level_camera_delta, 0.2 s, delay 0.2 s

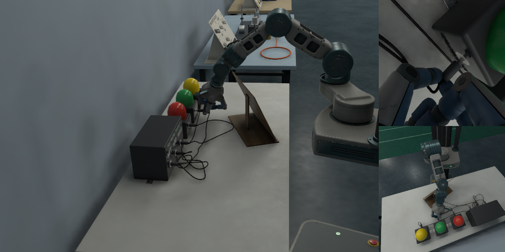R 26 784 1761, -31 89 34, 12 -32 94, 0, tips 0 -11 158, -24 0 99, 0 7 152, -21 0 125. Base. Camera 833, -3 44 90, 100 6 0

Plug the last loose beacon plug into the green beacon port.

R477491501501500505500t500522486i500500500m500487492r501500500 B500500501
